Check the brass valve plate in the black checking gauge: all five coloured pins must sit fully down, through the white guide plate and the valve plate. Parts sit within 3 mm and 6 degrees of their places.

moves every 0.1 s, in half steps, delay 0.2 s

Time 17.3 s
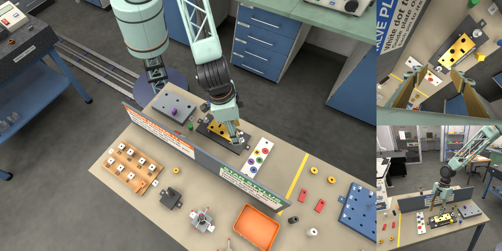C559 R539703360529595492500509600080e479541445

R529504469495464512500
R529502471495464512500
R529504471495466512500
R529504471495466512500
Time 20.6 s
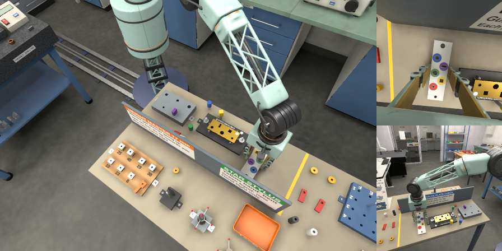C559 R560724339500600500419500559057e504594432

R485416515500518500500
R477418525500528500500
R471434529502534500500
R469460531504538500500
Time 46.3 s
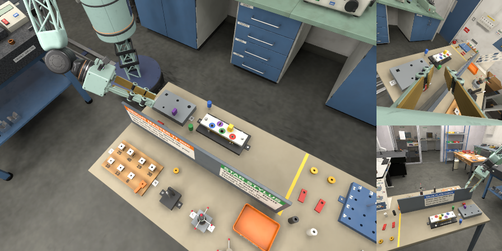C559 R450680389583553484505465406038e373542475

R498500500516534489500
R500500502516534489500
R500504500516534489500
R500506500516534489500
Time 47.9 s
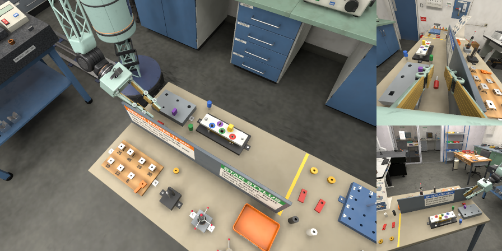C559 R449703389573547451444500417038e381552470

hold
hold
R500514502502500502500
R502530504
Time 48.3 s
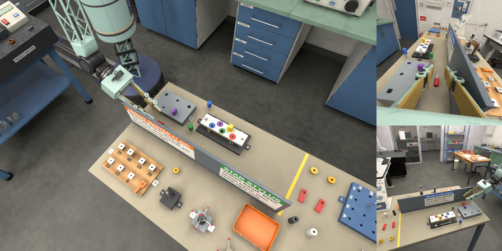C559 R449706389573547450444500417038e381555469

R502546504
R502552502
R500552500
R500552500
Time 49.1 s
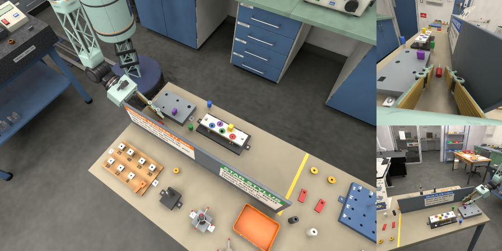C559 R449722390573547451444500417038e383568463

hold
hold
hold
hold
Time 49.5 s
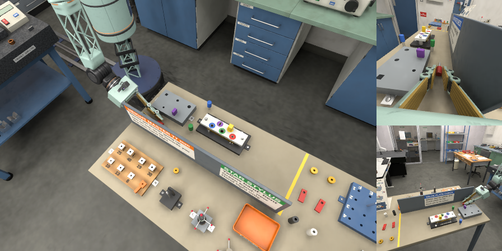C559 R450723390573548451444500417021e383569462

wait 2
R498488502
R498472502
R496458504
R498452504
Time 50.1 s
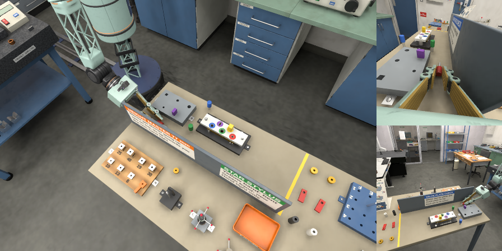C559 R449722390573548451444500417020e383568463

R500444502500498500500
R506432498498496502500
R518420495494488510500
R530414493489480516500
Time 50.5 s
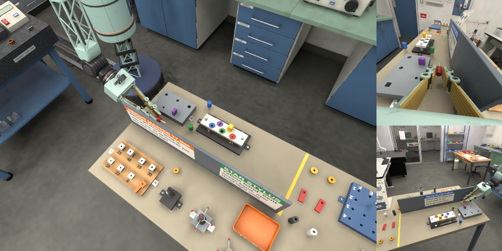C559 R449710391573548451445499417020e382556468

R540426490487476521500
R545446488485474523500
R549468486485474523500
R547478486483474523500
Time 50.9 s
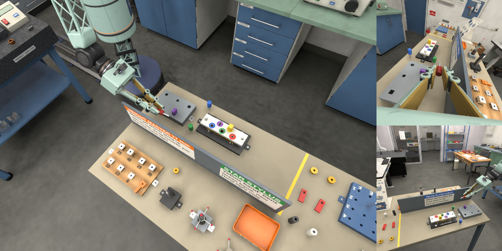C559 R455696389573553457457486411020e384545475

R549486488483474523500
R547490488483474523500
R547492486483474523500
R547492486483474523500
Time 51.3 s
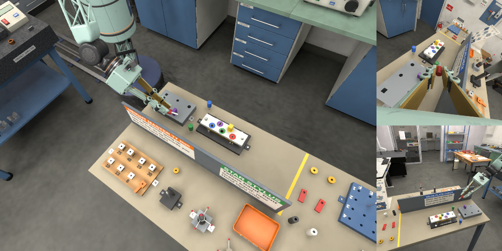C559 R465692386571561465479470407020e390541479

R547494488483474525500
R547494488483474525500
R547494488483476523500
R547494488483476523500
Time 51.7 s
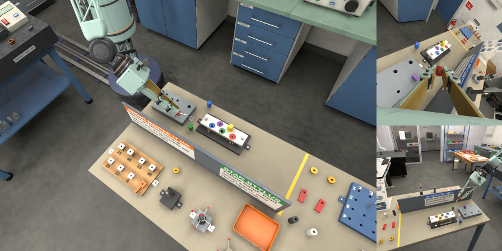C559 R475690384566570471504458409020e397541481

R549494488483474523500
R549494486483474523500
R547494486483474523500
R547494486481474523500
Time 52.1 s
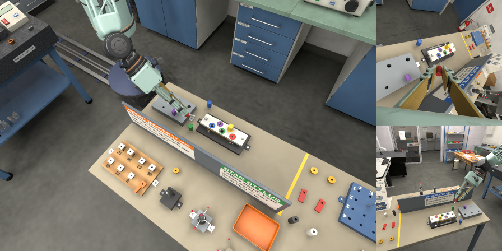C559 R485689381558577475529451418020e405542483

R547492488481474523500
R549494488483474525500
R547494486483476525500
R547494486481476523500
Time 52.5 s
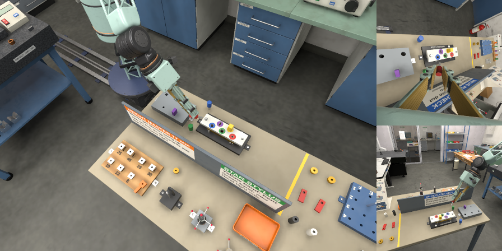C559 R494688378549583476553449432020e414545484

R547494486481474523500
R549494488481474523500
R547494488483474523500
R547496488483474523500
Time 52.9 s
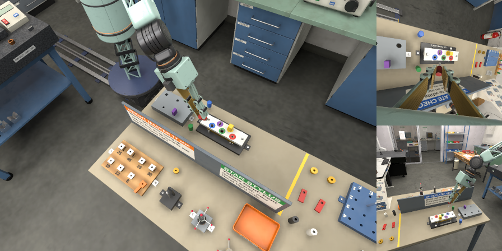C559 R504687375539588474573453450020e423549486

R547496486481474523500
R549494486481474523500
R547494488481474523500
R547496488481474523500
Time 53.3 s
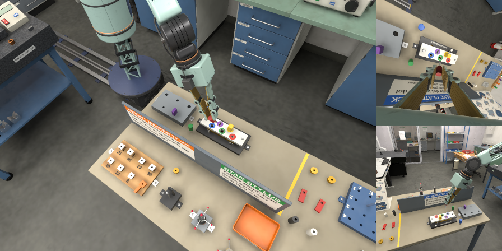C559 R514686373529591471588463470020e433555487

R547498486481474523500
R549498486481474525500
R549502486481474525500
R549510488481474523500
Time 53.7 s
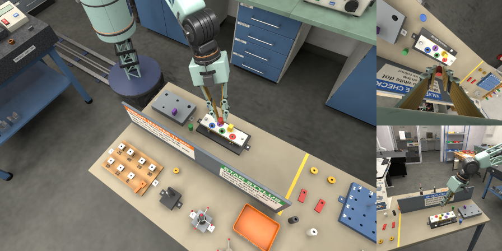C559 R523685370520592465597476492020e443562489

R545522486481474521500
R541534488483476519500
R528546491487484513500
R516552497492492508500
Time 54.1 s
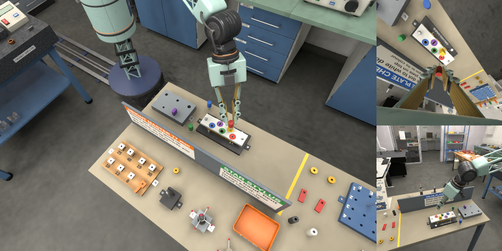C559 R533687367511590458599494513020e453573491

R506546498
R500534500
R498516500
hold
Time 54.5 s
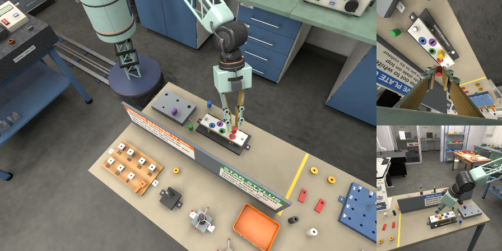C559 R536697366509588454598500518020e458582491

hold
hold
R500508502498500500500
R500512504496500500500
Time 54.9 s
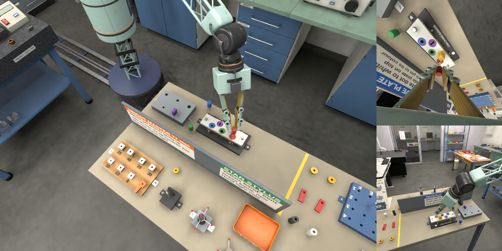C559 R536698366509588454598499518020e458583491

R502514504
R500510502
R500510500
R500514500
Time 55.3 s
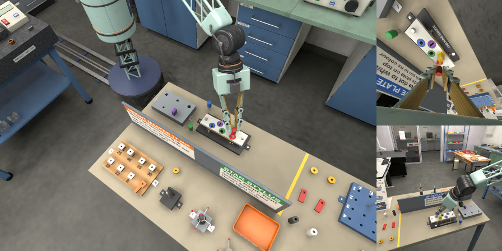C559 R536701367509587452598500518020e458582491

R500518500
R500524500
R500526500
R500524500
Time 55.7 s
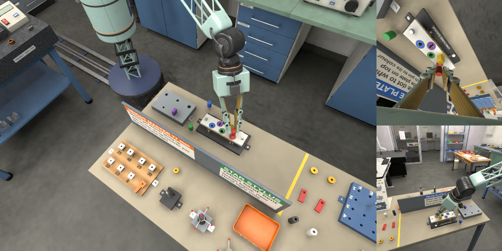C559 R536704367509588453598500518020e458585491

R500518500
R500514500
hold
hold
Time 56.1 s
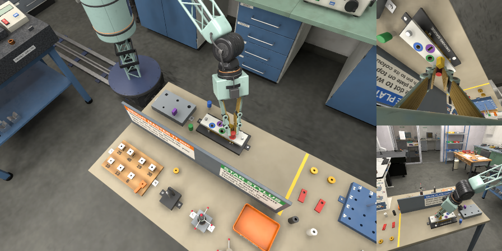C559 R536708367509588453598500518020e459587490

hold
R500502500500500502510
R500502500500500500509
R500502500500500500500
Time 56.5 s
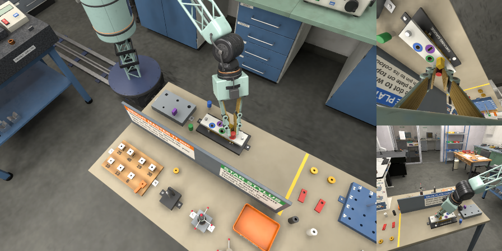C559 R536709367509587452598500519020e459587490

hold
R500490500
R500476500
R494458502
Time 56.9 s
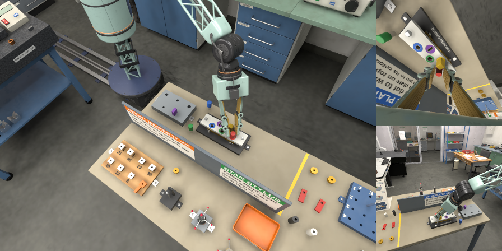C559 R536709367509587452598500519029e459588490

R482446505500498500500
R455450512502492500509
R423462519502488500500
R399480526504484500500
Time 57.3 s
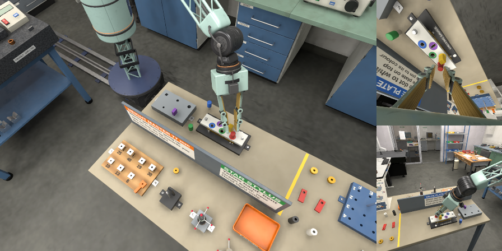C559 R534700368510587452598500520029e457581492

R389490529504482500500
R387498529504482502500
R387504529506482502500
R395512528506484502500
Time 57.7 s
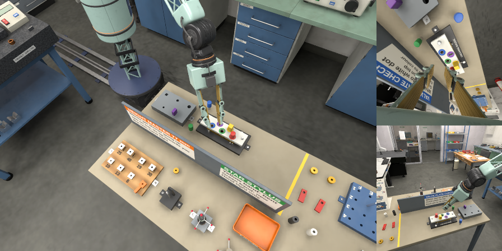C559 R513696373516587453595500531038e445560493

R401524524506486502500
R427534519506490502500
R464536508504494502500
R490530504
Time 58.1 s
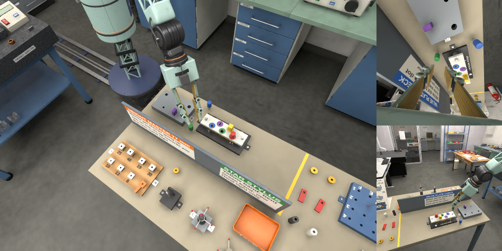C559 R492699379521587456591499542038e431547491

hold
R500502500
hold
hold
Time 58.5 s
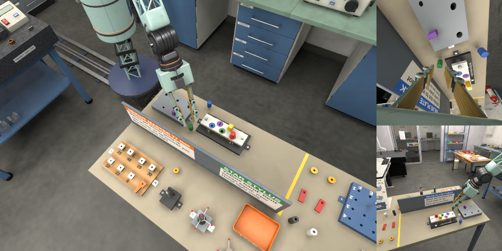C559 R489704379521588457590499543038e429548489

hold
hold
R502500500
hold
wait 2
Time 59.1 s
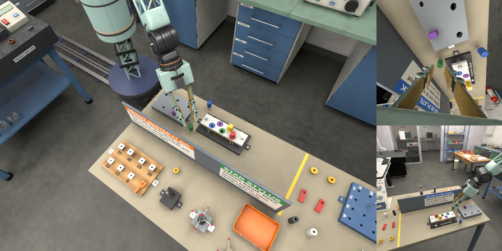C559 R489704379521588458590500543038e429548489

R502512498
R502526498
R502540500
R500542500
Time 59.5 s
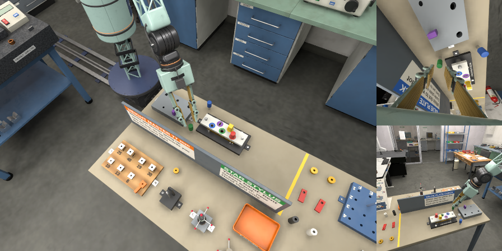C559 R490705379521588458590500543038e429549489

R500536500
R500526500500500500472
R500512500
R500506500
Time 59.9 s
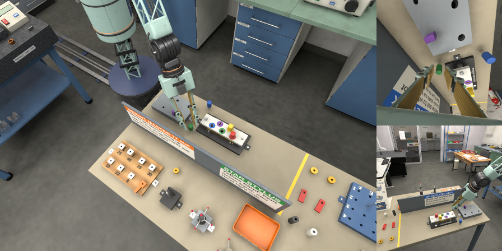C559 R490713379521588458590500543038e431554487

hold
hold
hold
hold
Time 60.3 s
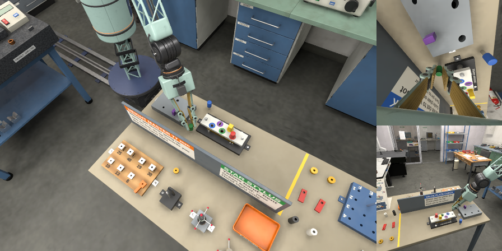C559 R490714379521588458590500543020e431555486

hold
R500484500
R504466500500498500500
R520440497500490500500
R540428492500482500500
R561430487502474500500
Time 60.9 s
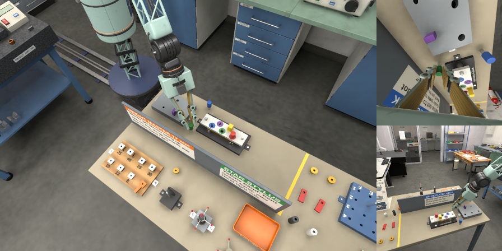C559 R490711379521588458590500544020e431553487

R573442485500468500500
R581458481500462498500
R587466482498460496500
R587474480498460496500
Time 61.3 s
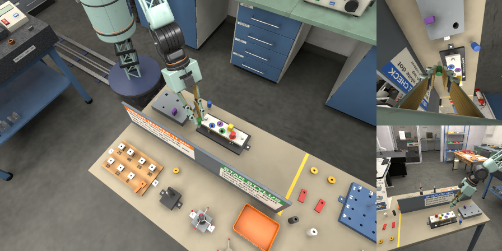C559 R501698377526589462581500558020e431551489

R585484482498462496500
R563508487498472496500
R538530492498482494500
R518540495
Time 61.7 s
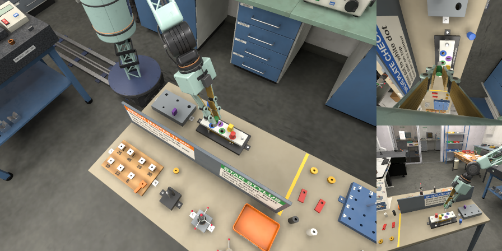C559 R518692373535589471563501578020e435560486

R504536498
R500524500
hold
hold
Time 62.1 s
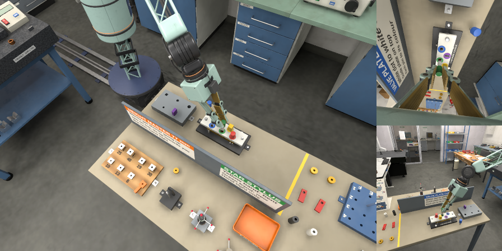C559 R523699372539588474556500583020e437568483

R498500500
hold
hold
R500502498
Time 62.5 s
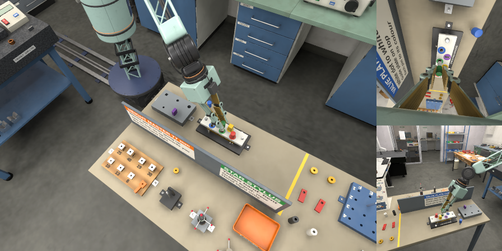C559 R523700372539588474556500583020e437568483

R500504498502500498500
R500508498
R500510500
R500512500500500498500
R500514500
